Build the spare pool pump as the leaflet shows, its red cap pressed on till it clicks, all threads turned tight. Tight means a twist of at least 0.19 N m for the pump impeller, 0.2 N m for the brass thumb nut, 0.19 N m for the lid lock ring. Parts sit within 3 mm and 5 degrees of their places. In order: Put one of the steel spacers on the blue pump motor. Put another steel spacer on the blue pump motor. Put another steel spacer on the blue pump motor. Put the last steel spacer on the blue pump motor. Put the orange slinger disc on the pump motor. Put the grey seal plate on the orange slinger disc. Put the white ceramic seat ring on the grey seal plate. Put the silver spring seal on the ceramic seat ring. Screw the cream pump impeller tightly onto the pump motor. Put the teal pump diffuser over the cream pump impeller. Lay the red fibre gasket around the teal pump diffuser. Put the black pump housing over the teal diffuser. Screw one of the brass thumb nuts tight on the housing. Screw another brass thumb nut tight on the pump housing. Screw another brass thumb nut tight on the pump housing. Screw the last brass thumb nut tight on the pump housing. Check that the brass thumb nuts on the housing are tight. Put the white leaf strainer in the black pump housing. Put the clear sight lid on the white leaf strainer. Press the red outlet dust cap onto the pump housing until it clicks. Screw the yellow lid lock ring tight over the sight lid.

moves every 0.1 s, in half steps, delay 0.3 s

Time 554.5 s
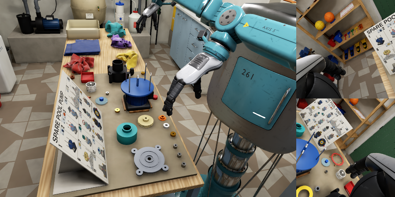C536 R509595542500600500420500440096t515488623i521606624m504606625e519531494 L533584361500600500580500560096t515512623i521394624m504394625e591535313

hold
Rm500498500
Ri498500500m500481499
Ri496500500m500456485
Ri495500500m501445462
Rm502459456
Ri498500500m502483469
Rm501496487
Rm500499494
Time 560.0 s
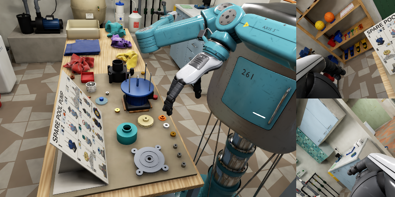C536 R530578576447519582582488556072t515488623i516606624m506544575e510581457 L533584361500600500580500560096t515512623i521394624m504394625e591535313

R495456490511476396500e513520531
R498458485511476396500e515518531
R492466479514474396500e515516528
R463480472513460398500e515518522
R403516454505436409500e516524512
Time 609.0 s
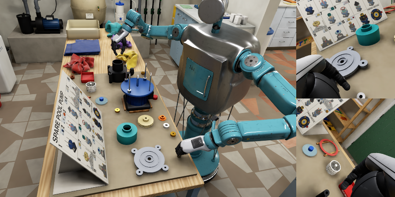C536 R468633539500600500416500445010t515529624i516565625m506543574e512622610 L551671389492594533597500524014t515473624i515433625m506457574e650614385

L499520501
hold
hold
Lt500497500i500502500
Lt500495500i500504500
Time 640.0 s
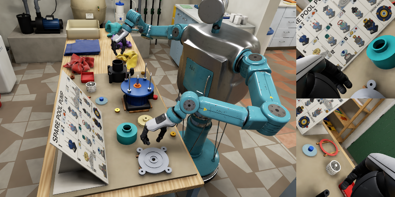C536 R468633539500600500417500445010t515529624i516565625m506543574e512622610 L520659387498600500599502516039t515480624i521426626m504427625e617614381

L504508490t500515500i500486500m500482500
Lt500518497i500484497m500483498
Lt500518494i500483494m500483495
Lt500516493i500481491m500483492
Lt500517491i500485490m500487492
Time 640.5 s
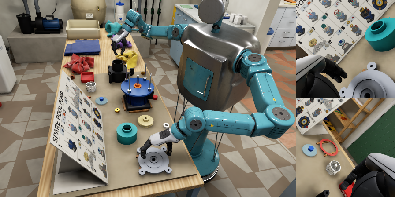C536 R468633539500600500416500445010t515529624i516565625m506543574e512622610 L523665381498600500599502512094t515507624i521399625m504398625e621615381

Lt498512493i500489492m500489493
hold
Lt500503497
L497514506
L493532513
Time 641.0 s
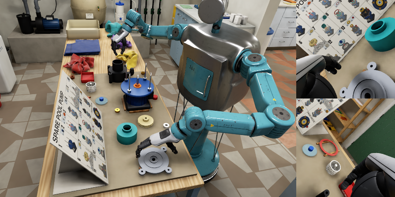C536 R468633539500600500416500445010t515529624i516565625m506543574e512622610 L523665381498600500599502512096t514529614i521378613m504378615e621615381

L491548516501502499500t501500500
L491554516
L493550513
L497542506
L499528501
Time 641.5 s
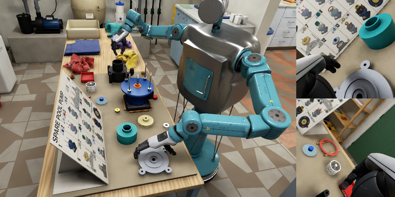C536 R468633539500600500416500445010t515529624i516565625m506543574e512622610 L521674384498600500599502511096t515531612i521376612m504376614e618619382

Le497498500
hold
Lm500501500
Lt500495503i500505504m500506504
Lm500505504
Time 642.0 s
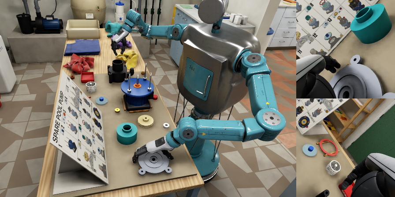C536 R468633539500600500416500445010t515529624i516565625m506543574e512622610 L521680385498600500599502511096t515531612i521376612m504376614e617622383

Li500505504m500505504
Li500506504m500505504
Lt500498501i500506503m500505503
Lt500504498i500506504m500505504
Li500504503m500506503
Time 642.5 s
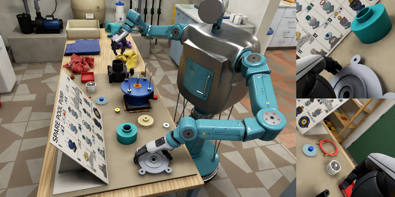C536 R468633539500600500416500445010t515529624i516565625m506543574e512622610 L521680385498600500599502511096t515526615i521382617m504382618e617621383

Li500499499m500506503
Lm500504501
Lt500493503i500506502
Lt500486506i500513505m500504500
Lt500482508i500516506m500507501
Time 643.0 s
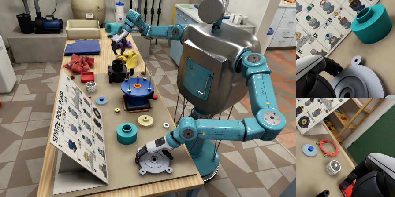C536 R468633539500600500416500445010t515529624i516565625m506543574e512622610 L521680385498600500599502511096t515530613i521387620m504390623e617621383

Lm500508501
L500502500t499485505i499516505m500511502
hold
Lm501511502
hold
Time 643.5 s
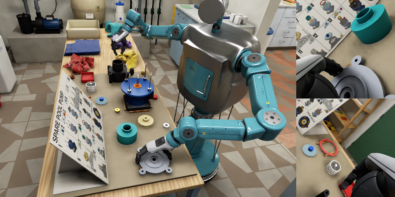C536 R468633539500600500416500445010t515529624i516565625m506543574e512622610 L521680385498600500599502511096t516524617i522390622m504390623e617621383

L500496500t498487504m501512502
L500486500
L499476499t497488504m501513502
L500474500i499515504m501514502
L500482500t500483504i500513502m500509501
Lt501483504i500511501m500506500
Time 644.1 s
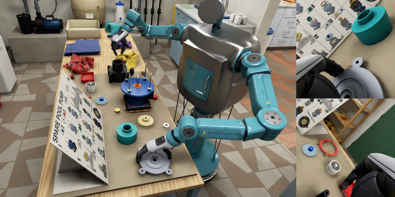C536 R468633539500600500416500445010t515529624i516565625m506543574e512622610 L521677385498600500599502511096t515514620i521402626m504399625e618620383

Lt501485503m500505500
Lt500511499i500494498
Lt500510499i500494498m500505500
Lt500503499i500496499m500505500
Li500503500m500505500
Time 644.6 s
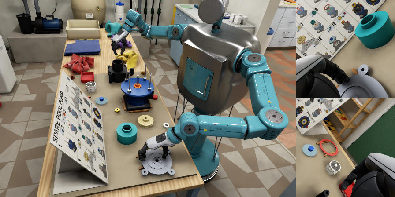C536 R468633539500600500416500445010t515529624i516565625m506543574e512622610 L521675385498600500599502511069t515496625i521415627m504408625e618619382

Lt500495500i500504500m500505500
Lt500495500m500505500
Lt500495500i500503500m500505500
Lt500495500i500504500m500505500
Lt500495500m500505500
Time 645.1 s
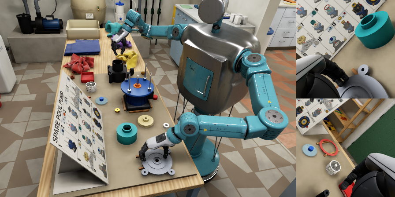C536 R468633539500600500416500445010t515529624i516565625m506543574e512622610 L521675385498600500599502511070t515500624i521413626m504416626e618619382

Lt500495500i500504500m500505500
Lt500495500i500505500m500505500
Lt500495500m500505500
Lt500495500i500505500m500506500
Lt500495500i501505500m500506500
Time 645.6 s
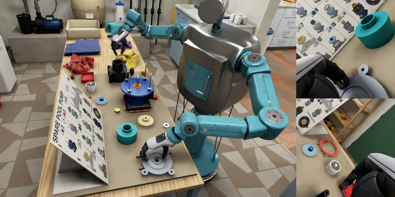C536 R468633539500600500416500445010t515529624i516565625m506543574e512622610 L521675385498600500599502511057t515493624i521418626m505423626e618619382

Lt500495500i501506500m500506500
Lt500495500i500506500m500506500
Lt500495500i500506500m499506500
Lt500495500i500506500m499506500
Lt500495500i500506500m500506500
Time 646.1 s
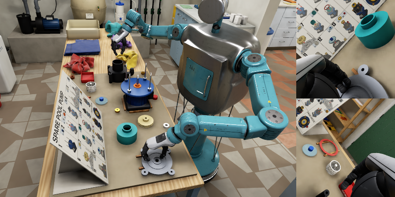C536 R468633539500600500416500445010t515529624i516565625m506543574e512622610 L521675385498600500599502511042t515486624i521426626m505432626e618619382

Lt500501500i500506500m500506500
Lt500502500i500506500m500506500
Lt500502500i500506500m500506500
Li500506500m500506500
Li500507500m500501499
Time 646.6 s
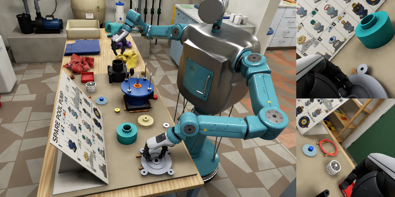C536 R468633539500600500416500445010t515529624i516565625m506543574e512622610 L521675385498600500599502511028t515482624i521436626m504442626e618619382

Li500507500
Lt500491500i500489500m500483499
Lt500496500i500481499m500480500
Lt500504500i500476499m500479500
Lt500514499i500479499m500483500
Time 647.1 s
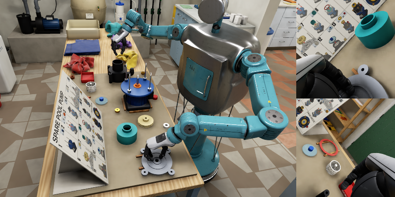C536 R468633539500600500416500445010t515529624i516565625m506543574e512622610 L521675385498600500599502511023t515483625i521445626m504445625e618619382

Lt500519500i500482500m500482500
Lt500519500i500483500m500481500
Lt500518500i500486501m500481500
Lt500517498i500483498m500482499
Lt500516495i500483494m500483496
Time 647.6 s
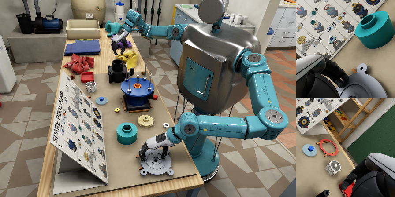C536 R468633539500600500416500445010t515529624i516565625m506543574e512622610 L521675385498600500599502511073t515498625i521409626m504410626e618619382

Lt500516492i500484491m500485493
Lt501516490i499487491m500485490
Lt500512493i500488491m500488492
Lt498506496
Lt497503498
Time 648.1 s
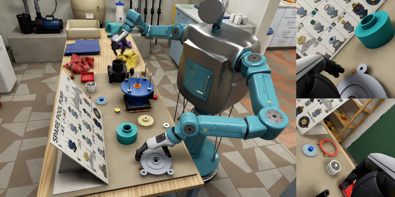C536 R468633539500600500416500445010t515529624i516565625m506543574e512622610 L521675385498600500599502511096t515524617i521385619m504383619e618619382

L504498498t499501498
L510492495500504503500t502501499i500499499
L514490494499506504500
L515490492499508504500t501500500
L513492495499506504500
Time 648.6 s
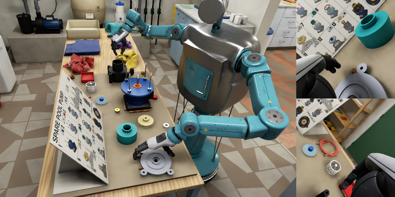C536 R468633539500600500416500445010t515529624i516565625m506543574e512622610 L522674385497600500600503510096t514531612i521376613m504376614e619619382

hold
hold
L500500500
hold
L499508499
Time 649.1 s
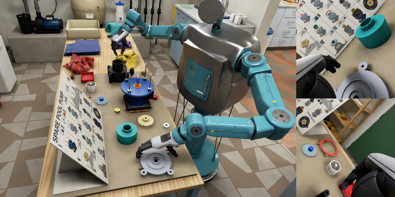C536 R468633539500600500416500445010t515529624i516565625m506543574e512622610 L524672383495600499600506506096t515531612i521376612m504376614e623618382

L496524499
L494538500503500500500
L497540500
L500530500
L500514500
L500504500
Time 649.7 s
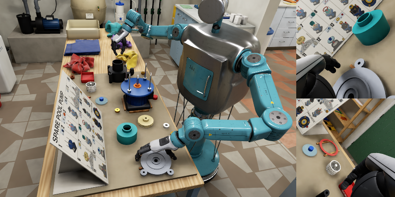C536 R468633539500600500416500445010t515529624i516565625m506543574e512622610 L523679383495600501600505506096t515531612i521376612m504376614e621621383

hold
Lt500495503i500506504m501506504
hold
Li500505504m500506504
Lt500503498i500504503m500505503
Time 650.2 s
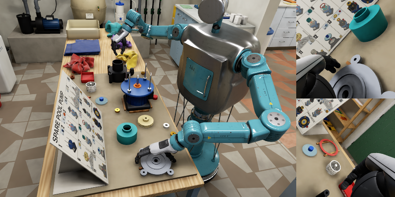C536 R468633539500600500416500445010t515529624i516565625m506543574e512622610 L523681383495600501600505506096t515530613i521377613m504377615e621622383

Li500504503m500505503
Lt500503498i500505503m500505503
Li500505503m500499500
Li500505503m500499499
Lt500499501i500501500m500501500
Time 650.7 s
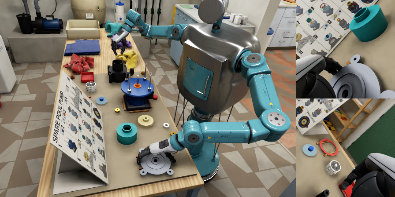C536 R468633539500600500416500445010t515529624i516565625m506543574e512622610 L523681383495600501600505506096t515530612i521385619m504385621e621622383

Lt500492504i500505501m500505501
Lt500484508i499511503m500508502
Lt500480509i499515504m500509502
Li499516504
Lt500480507i499519506m500511504
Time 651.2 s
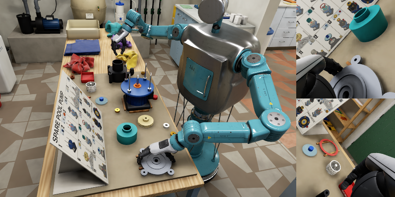C536 R468633539500600500416500445010t515529624i516565625m506543574e512622610 L523681384495600501600505506096t516526615i521389620m504388621e621622383

Lt499480506m501512504
Lt499481506
Lm501511502
hold
L501500499t498483505i499519505
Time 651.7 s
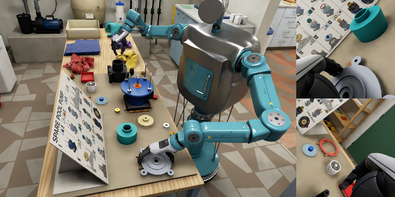C536 R468633539500600500416500445010t515529624i516565625m506543574e512622610 L523680384494600500600506506096t516523617i522390622m504389623e621621383

L501498499
L500496500
L500494500
L499492499t497485504i498519504m501512502
L499490499
L500490500
L500492500
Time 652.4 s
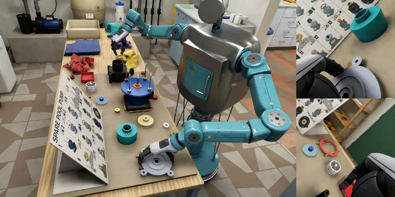C536 R468633539500600500416500445010t515529624i516565625m506543574e512622610 L524680383495600501600505506096t516521618i522391622m504389623e621621383

L500494500t498486504m502512502
hold
hold
Lt498487503i498519504
L500498500
